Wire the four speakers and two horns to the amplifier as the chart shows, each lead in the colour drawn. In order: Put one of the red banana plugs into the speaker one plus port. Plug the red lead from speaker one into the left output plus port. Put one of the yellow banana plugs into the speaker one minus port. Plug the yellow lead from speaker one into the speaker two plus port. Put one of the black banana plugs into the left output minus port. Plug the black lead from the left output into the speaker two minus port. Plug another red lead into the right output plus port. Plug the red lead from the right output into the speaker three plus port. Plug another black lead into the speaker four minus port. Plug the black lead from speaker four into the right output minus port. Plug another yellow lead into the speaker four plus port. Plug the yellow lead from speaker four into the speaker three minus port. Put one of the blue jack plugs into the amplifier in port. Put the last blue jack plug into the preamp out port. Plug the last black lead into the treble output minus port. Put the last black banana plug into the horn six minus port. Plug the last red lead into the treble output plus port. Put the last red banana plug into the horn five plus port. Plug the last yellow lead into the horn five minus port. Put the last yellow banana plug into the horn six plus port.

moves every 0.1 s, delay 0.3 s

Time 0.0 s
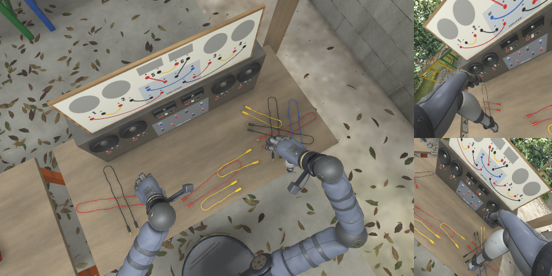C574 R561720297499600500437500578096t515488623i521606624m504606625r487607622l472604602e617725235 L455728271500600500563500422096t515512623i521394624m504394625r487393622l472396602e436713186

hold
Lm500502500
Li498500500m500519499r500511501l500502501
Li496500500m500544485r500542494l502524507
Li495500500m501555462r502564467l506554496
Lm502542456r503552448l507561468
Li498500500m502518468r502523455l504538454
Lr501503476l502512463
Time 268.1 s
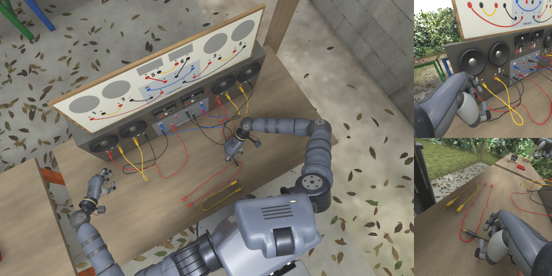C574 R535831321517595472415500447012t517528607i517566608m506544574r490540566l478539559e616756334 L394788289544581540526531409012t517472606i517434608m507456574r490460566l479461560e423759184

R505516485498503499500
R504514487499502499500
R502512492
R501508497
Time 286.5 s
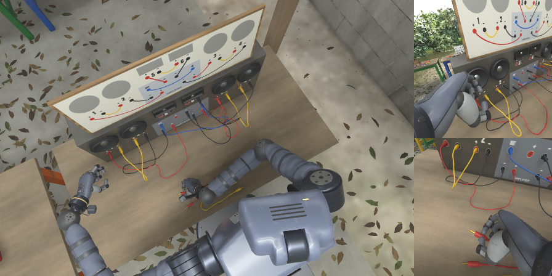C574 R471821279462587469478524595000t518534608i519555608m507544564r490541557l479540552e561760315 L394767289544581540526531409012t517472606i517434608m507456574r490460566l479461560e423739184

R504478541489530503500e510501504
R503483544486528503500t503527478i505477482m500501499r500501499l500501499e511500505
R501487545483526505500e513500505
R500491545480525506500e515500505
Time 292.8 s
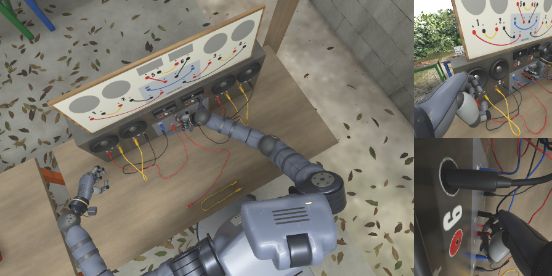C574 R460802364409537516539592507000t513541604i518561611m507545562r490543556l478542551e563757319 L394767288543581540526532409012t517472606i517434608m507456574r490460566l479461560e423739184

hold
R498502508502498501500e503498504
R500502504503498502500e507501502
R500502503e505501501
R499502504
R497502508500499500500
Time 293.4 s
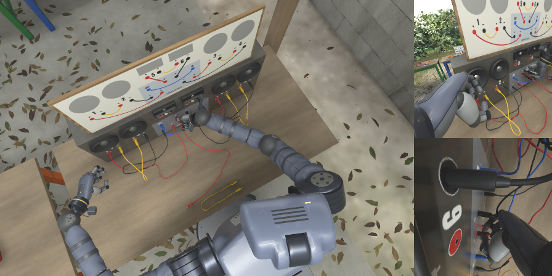C574 R460802364408536516537592509000t513541605i518561611m507545562r490543556l478542551e565758319 L394767289543581540526531409012t517472606i517434608m507456574r490460566l479461560e423739184

R495501511
R494501513499500500500
R493501515499500500500
hold
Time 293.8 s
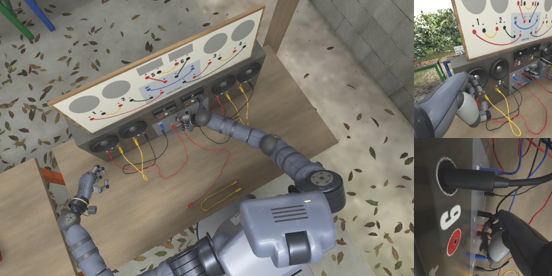C574 R460802364408536516538592508000t513541604i518561611m507545562r490543556l478542551e564757320 L394767288543581540526532409012t517472606i517434608m507456574r490460566l479461560e423739184

hold
R494501514
hold
R495501513t510526480i509465471
R497501509501498500500t508518487i507471478m500499503r500499502l500499501
R499500505500497500500t506503498i503488491m500498507r500498506l501498505
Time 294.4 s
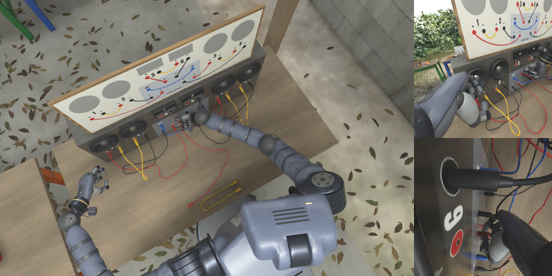C574 R460802364408537516538592507000t513541604i518561610m507545562r490543556l478542551e563757320 L394767288543581540526532409012t517472606i517434608m507456574r490460566l479461560e423739184

R500500502t505490502i500502497m500499507l500499506
R501499499500497501500t504488503i499506497m499499508l501499507
R501498498t503487503i499507498m499500506r500500502
R501498497t501494501i499506500m500500502r500500502l501499503
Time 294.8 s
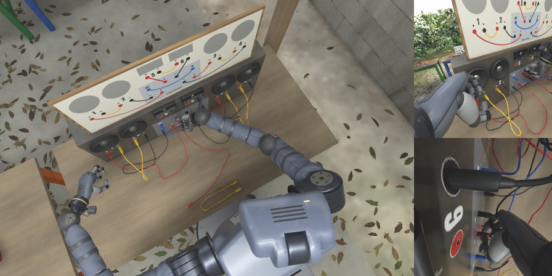C574 R460802364408537515539592507000t516537605i518560609m507543568r490541561l478540555e565757320 L394767289544581540526531409012t517472606i517434608m507456574r490460566l479461560e423739184

R506497497500498500500t500499499m500500502r500500502
R514495496500498499500m500500501r500500502
R530492493502495497500r500500502
R543488489503491496500i500499500r500500502e545503507
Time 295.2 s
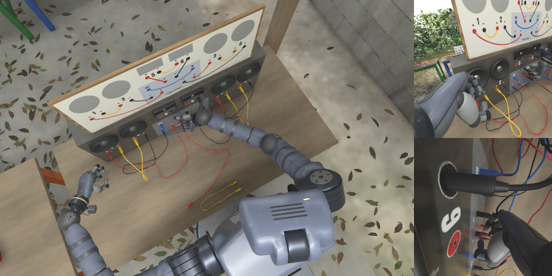C574 R462801363408537512538592508013t518527607i517568607m506543574r490540564l479539560e567758320 L393767289544581540526531409012t517472606i517434608m507456574r490460566l479461560e423739184

R545485479505490501500i500498500e555504502
R540483468505491508500e559510489
R534482458502495515500e556520468
R530481455498499520500i500499500e550526450
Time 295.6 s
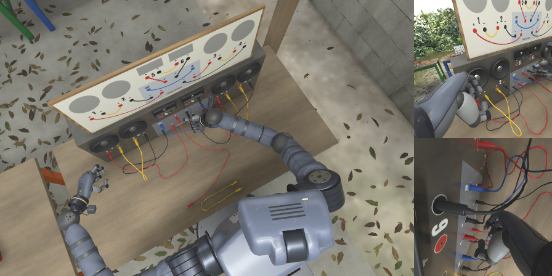C574 R479796356407537504537591518012t518528606i517567607m506543574r490540566l479539560e585760321 L394767289544581540526531409012t517472606i517434608m507456574r490460566l479461560e423739184

R533480457495500519500e550518451
R539481462494498516500e554502466
R546484478498492509500e558483489
R550488495505486502500e557467508
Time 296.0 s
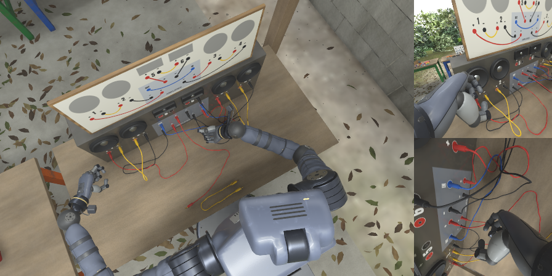C574 R491788339401515501515598516012t518528606i517566608m506543574r490540566l479539560e607768304 L394767289544581540526531409012t517472606i517434608m507456574r490460566l479461560e423739184

R547492509512482498500
R542497517516480496500
R537499522518480495500
R534499523519481495500
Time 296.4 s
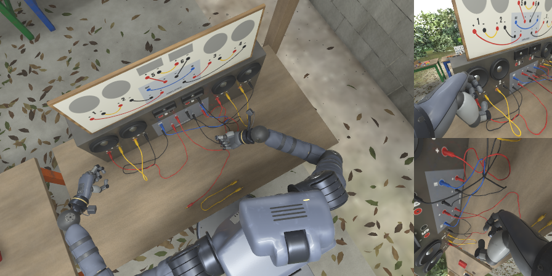C574 R513782335403512481506596527012t518528606i517566608m506543574r490540566l479539560e630757304 L394767289544581540526531409012t517472606i517434608m507456574r490460566l479461560e423739184

R532500524520481495500
R532501525521481495500
R531502526522481495500
R530502527523482495500
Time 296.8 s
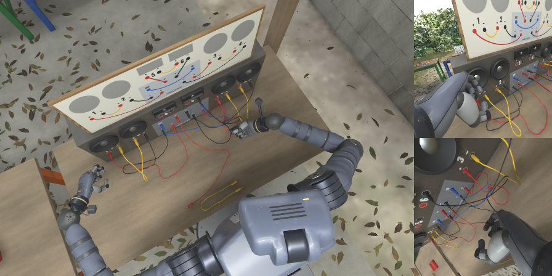C574 R527782343411525462503586551012t518528606i517566608m506543574r490540566l479539560e640743311 L394767289544581540526531409012t517472606i517434608m507456574r490460566l479461560e423739184

R529502527523483495500
R529502527524483495500
R529502527525483496500
R528502527525484496500
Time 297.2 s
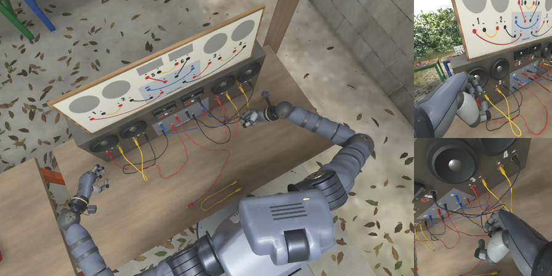C574 R542784356427549452490561578012t518528606i517566608m506543574r490540566l479539560e645735313 L394767289544581540526531409012t517472606i517434608m507456574r490460566l479461560e423739184

R527503526525485497500
R526503526524486498500
R525502524523487498500
R523502522523488499500
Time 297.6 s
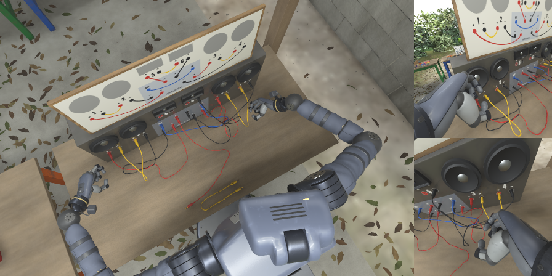C574 R553786366439567458475534590012t518528606i517566608m506543574r490540566l479539560e648730312 L394767289544581540526531409012t517472606i517434608m507456574r490460566l479461560e423739184

R521502521522489501500
R519502519520489502500
R517502516518489503500
R516502515516489504500
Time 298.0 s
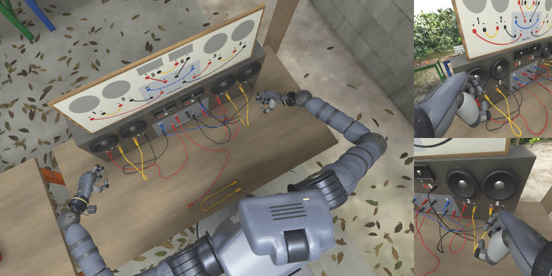C574 R565787378447581474457500590012t518528606i517566608m506543574r490540566l479539560e650729310 L394767289544581540526531409012t517472606i517434608m507456574r490460566l479461560e423739184

R515501513515489505500
R514500511513489506500
R511500508509490505500
R508500505506493503500
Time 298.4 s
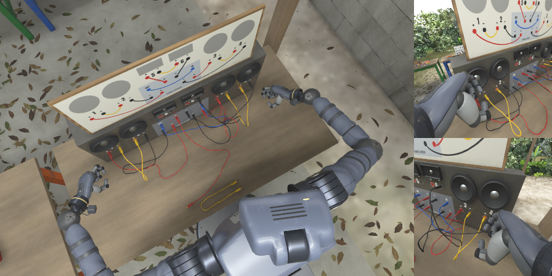C574 R571788384445582484445480581012t518528606i517566608m506543574r490540566l479539560e648737305 L394767289544581540526531409012t517472606i517434608m507456574r490460566l479461560e423739184

R504500502503496502500
hold
hold
hold
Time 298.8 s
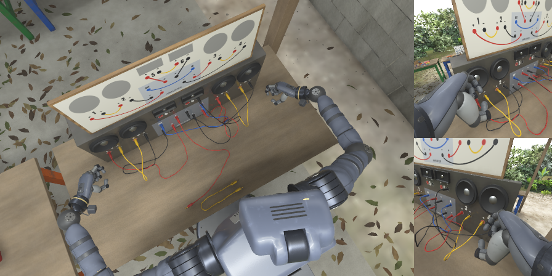C574 R574788387442580486439469572012t518528606i517566608m506543574r490540566l479539560e644743305 L394767289544581540526531409012t517472606i517434608m507456574r490460566l479461560e423739184

L502501500500501500500
L506505502499502500500
L512511503498504501500
L518517505498507501500
L525522506497511501500
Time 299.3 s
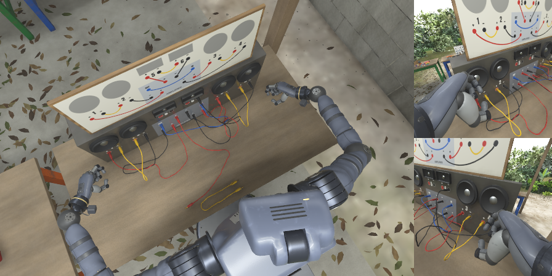C574 R574788387442580486438469572012t518528606i517566608m506543574r490540566l479539560e644743305 L395768289544581539525530408012t517472606i517434608m507456574r490460566l479461560e423739184

L532526507496513502500
L538530507496515503500e502510512
L545532507497519503500e502511514
L551533507497522503500e502512518
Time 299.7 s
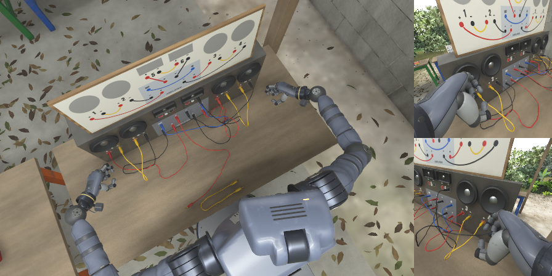C574 R574788387442580486438469572012t518528606i517566608m506543574r490540566l479539560e644743305 L405777291547583528510527404012t517472606i517434608m507456574r490460566l479461560e424743187

L556534506497524503500e502512520
L560533504497527504500e503512523
L563531501498529504500e504513525
L564529498500532504500e504512527
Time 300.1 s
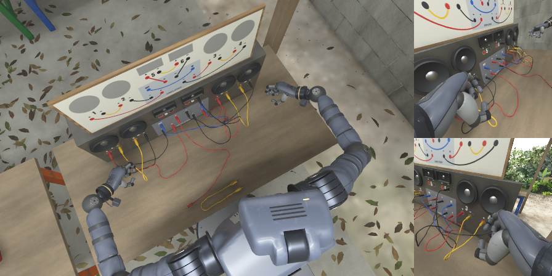C574 R574788387442580486438469572012t518528606i517566608m506543574r490540566l479539560e644743305 L427792294549587509479522405012t517472606i517434608m507456574r490460566l479461560e425748195

L564528494500534504500e503510529
L562525491501535505500e504508531
L558522487502536505500e504507532
L553519483502538504500e504505533
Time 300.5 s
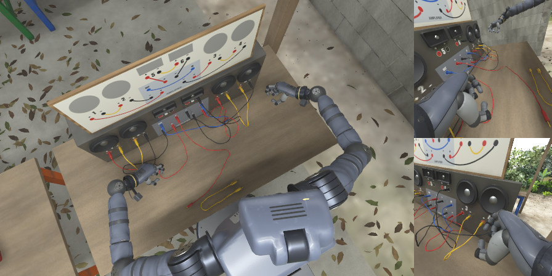C574 R574788387442580486438469572012t518528606i517566608m506543574r490540566l479539560e644743305 L454805292542590485436518425012t517472606i517434608m507456574r490460566l479461560e426753206

L546518480502538504500e504504533
L539516478503538504500e505501533
L531514477502537504500e505499532
L522512477502536504500e505498531
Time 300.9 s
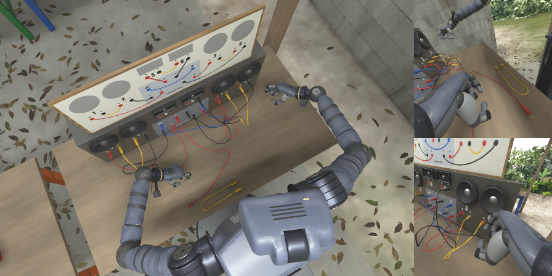C574 R574788387442580486438469572012t518528606i517566608m506543574r490540566l479539560e644743305 L477814284522593470405513471012t517472606i517434608m507456574r490460566l479461560e428755220

R500500500 L514511478501535505500e504497530
L508510479501534505500e504495529
L503508482500531504500e504494526
L498506484499528504500e504493524
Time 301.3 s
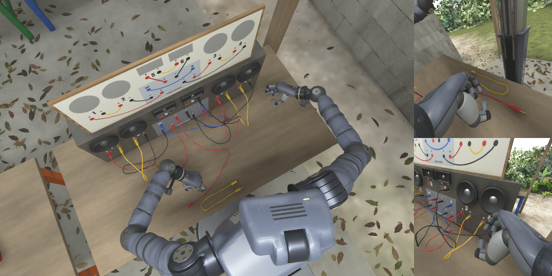C574 R574788387442580485438469572012t518528606i517566608m506543574r490540566l479539560e644743305 L486820274498594467404507526012t517472606i517434608m507456574r490460566l479461560e430754234

L494505487499525504500e504493521
L492504489498522504500e504494518
L492503491498519503500e503494516
L492502494498515503500e502495513
